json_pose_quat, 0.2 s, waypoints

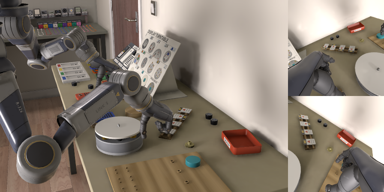R 531 -124 101, -4 18 -98, 98 22 0, 43, tips 15 6 124, 15 86 125, 6 44 75, -10 40 66, -22 40 59. L 416 149 150, 3 -34 -94, -100 -10 0, 71, tips 15 12 123, 15 -103 125, 6 -44 75, -10 -41 66, -21 -40 59. Base. Camera 344 -1062 596, 15 92 -36, 99 -17 -2
{"right": {"position": [0.531, -0.124, 0.101], "rotation": [0.071, -0.624, -0.776, -0.058], "gripper": 0.043, "thumb": [0.015, 0.006, 0.124], "index": [0.015, 0.086, 0.125], "middle": [0.006, 0.044, 0.075], "ring": [-0.010, 0.040, 0.066], "little": [-0.022, 0.040, 0.059]}, "left": {"position": [0.416, 0.149, 0.150], "rotation": [0.116, 0.730, -0.661, 0.129], "gripper": 0.071, "thumb": [0.015, 0.012, 0.123], "index": [0.015, -0.103, 0.125], "middle": [0.006, -0.044, 0.075], "ring": [-0.010, -0.041, 0.066], "little": [-0.021, -0.040, 0.059]}, "base": [0.000, 0.000, 0.000]}

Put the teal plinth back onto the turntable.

{"right": {"position": [0.579, -0.147, 0.101], "rotation": [0.039, -0.601, -0.798, -0.034], "gripper": 0.031, "thumb": [0.015, 0.018, 0.124], "index": [0.015, 0.074, 0.125], "middle": [0.006, 0.044, 0.072], "ring": [-0.010, 0.040, 0.064], "little": [-0.021, 0.040, 0.059]}, "left": {"position": [0.415, 0.192, 0.152], "rotation": [0.117, 0.730, -0.661, 0.129], "thumb": [0.016, 0.012, 0.123], "index": [0.015, -0.105, 0.124], "middle": [0.007, -0.044, 0.074]}}
